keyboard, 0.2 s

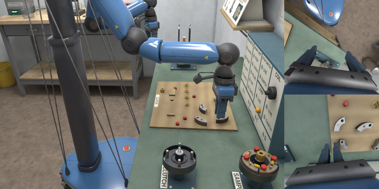R 256 513 766, -1 100 0, 3 0 100, 16. L 31 439 1408, 0 100 0, -30 0 95, 94. Base. Camera 593, -2 48 88, 100 5 0

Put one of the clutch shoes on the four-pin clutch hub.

R> d22 f6 w28 q5
